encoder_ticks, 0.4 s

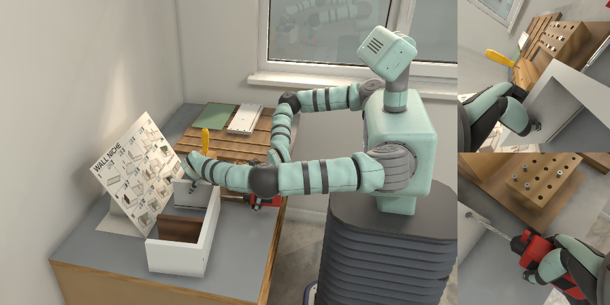R joints 83 26 -89 103 81 -82 -138, 434 69 40, 26 70 -66, 7 -70 -71, 11, tips 9 24 105, 23 54 101, 4 43 92. L joints 86 34 -84 52 134 -48 -53, 659 69 87, 24 2 -97, -17 99 -3, 11, tips 2 -23 103, 19 -46 105, 5 -47 106. Torso joints 243. Base. Camera 254 1094 912, 22 -82 -52, -97 -25 -2
2993,2344,1041,3216,2975,1116,472,11,9,24,105,23,54,101,4,43,92,3021,2432,1089,2634,3577,1498,1446,11,2,-23,103,19,-46,105,5,-47,106,243,0,0,2048

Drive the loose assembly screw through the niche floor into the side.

2984,2355,1053,3208,2971,1139,434,0,18,58,92,18,36,94,5,29,83,3025,2438,1080,2656,3570,1503,1458,0,18,-66,79,15,-26,94,3,-24,91,243,0,0,2048
